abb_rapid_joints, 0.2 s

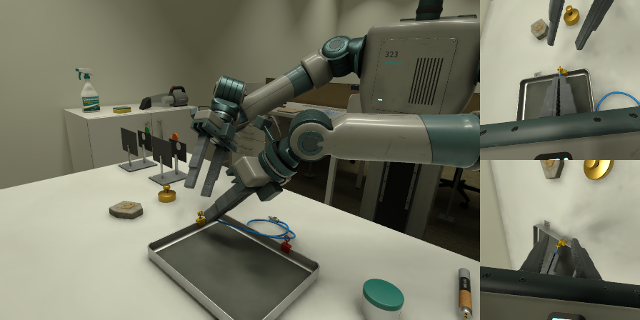R joints 41 44 -36 112 -135 78 132, 702 -266 79, 61 21 -76, -79 5 -62, 47. L joints 74 7 -84 70 -98 45 -36, 732 -190 53, 23 -65 -73, -96 -3 -28, 3. Torso joints 646. Camera 1100 186 348, -73 -61 -32, -65 76 3
T_ROB_R: MoveAbsJ [40.7,43.8,-35.6,112.2,-135.0,77.9,132.0], vmax, fine, tool0;
T_ROB_R: g_MoveTo 47.1;
T_ROB_L: MoveAbsJ [74.0,7.2,-84.5,69.8,-98.3,44.6,-35.8], vmax, fine, tool0;
T_ROB_L: g_MoveTo 2.7;
Set_torso [646.2];

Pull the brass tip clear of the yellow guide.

T_ROB_L: MoveAbsJ [73.9,5.3,-84.6,68.0,-98.6,44.4,-35.7], vmax, fine, tool0;
T_ROB_L: g_MoveTo 0.2;
